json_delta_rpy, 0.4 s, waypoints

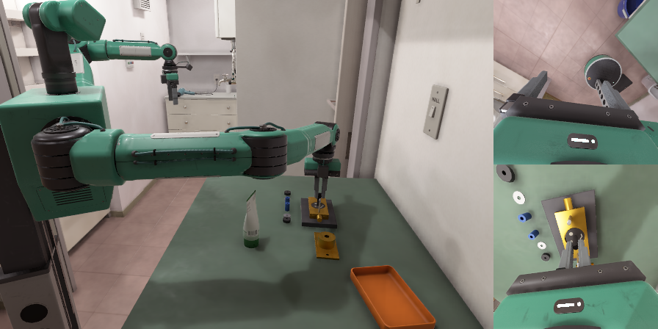R 764 -171 1085, 0 -1 -100, 86 -51 0, 11. L 418 525 1319, 0 0 -100, 0 -100 0, 110. Base. Camera 189 -931 1546, 35 86 -36, 92 -38 -1

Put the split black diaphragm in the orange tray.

{"right": {"position": {"x": -0.1, "y": -0.5, "z": 7.5}, "grip": 0.07}, "left": {"position": {"x": 0.1, "y": 0.0, "z": 0.0}, "rotation": {"roll": 0.1, "pitch": -0.1, "yaw": 0.0}}}
